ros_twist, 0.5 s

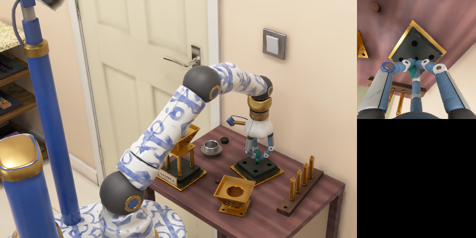R 566 214 68, -1 1 -100, 94 34 -1, 5, tips 0 -13 146, 5 3 145, -12 6 147. Camera -175 -1080 1171, 29 79 -54, 92 -38 -5

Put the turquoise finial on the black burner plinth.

twist: {linear: {x: 0.004, y: 0.008, z: -0.012}, angular: {x: -0.10, y: -0.02, z: 0.00}}
gripper: {position: 0.000}
thumb: {thumb_x: -0.002, thumb_y: -0.001, thumb_z: 0.000}
index: {index_x: 0.003, index_y: 0.003, index_z: 0.001}
middle: {middle_x: 0.000, middle_y: 0.000, middle_z: 0.000}
